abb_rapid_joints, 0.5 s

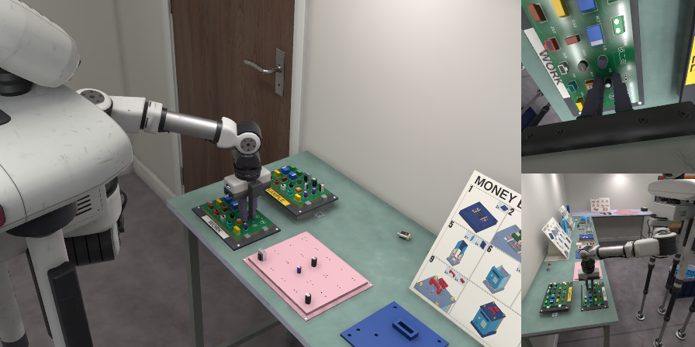R joints -63 101 103 105 82 75 -121, 724 105 31, 0 0 -100, 99 -15 0, 16. Torso joints 601. Base. Camera -142 -839 953, 59 61 -53, 72 -69 1
MoveAbsJ [-62.8,101.5,103.1,104.6,81.9,74.7,-120.6], vmax, fine, tool0;
g_MoveTo 15.6;
Set_torso [601.2];
Set_base [0.0,0.0,0.0];

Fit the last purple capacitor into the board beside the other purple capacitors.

MoveAbsJ [-63.0,102.6,101.9,104.8,80.5,75.5,-120.5], vmax, fine, tool0;
g_MoveTo 13.7;
Set_base [-0.1,-0.1,0.0];
